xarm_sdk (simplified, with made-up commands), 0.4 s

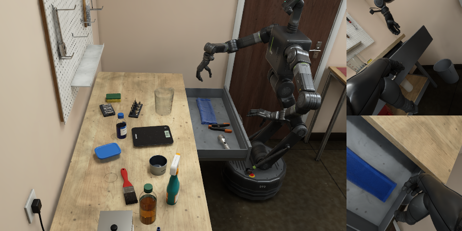R 485 -112 200, -43 0 -90, 90 6 -43, 53, tips 15 13 124, 21 80 126, 4 81 125, -12 81 121, -28 83 110. L 170 209 53, 37 -31 -87, -67 56 -49, 94, tips 15 8 124, 21 -101 125, 4 -101 125, -13 -102 122, -27 -99 105. Base. Camera 884 1926 1242, -7 -83 -56, -100 5 5
right.set_servo_cartesian([485.3, -111.7, 199.6, -154.5, -1.5, 93.1])
right.set_gripper_position(466)
right.move_thumb(15.1, 12.9, 124.1)
right.move_index(21.2, 80.4, 125.5)
right.move_middle(4.5, 80.9, 125.3)
right.move_ring(-12.4, 80.6, 121.1)
right.move_little(-27.8, 82.5, 109.5)
left.set_servo_cartesian([170.5, 208.5, 52.9, -150.9, 0.0, -130.0])
left.set_gripper_position(833)
left.move_thumb(15.2, 7.9, 124.1)
left.move_index(21.3, -101.0, 125.4)
left.move_middle(3.7, -101.4, 125.1)
left.move_ring(-12.7, -101.5, 121.5)
left.move_little(-27.5, -98.9, 105.2)
base.move(0.0, 0.0, 0.0)

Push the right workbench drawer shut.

right.set_servo_cartesian([485.4, -111.7, 199.7, -154.5, -1.5, 93.2])
right.set_gripper_position(473)
right.move_thumb(15.2, 12.7, 124.1)
right.move_index(21.0, 81.1, 124.9)
right.move_middle(4.4, 81.3, 124.8)
right.move_ring(-12.3, 80.7, 121.1)
left.set_servo_cartesian([167.7, 203.9, 5.7, -151.1, 0.1, -130.2])
left.set_gripper_position(837)
left.move_thumb(15.0, 8.5, 124.0)
left.move_index(21.3, -101.3, 125.5)
left.move_middle(3.6, -101.4, 125.1)
left.move_ring(-12.8, -101.6, 121.7)
left.move_little(-28.1, -100.2, 104.8)
base.move(-0.1, 0.0, 0.0)
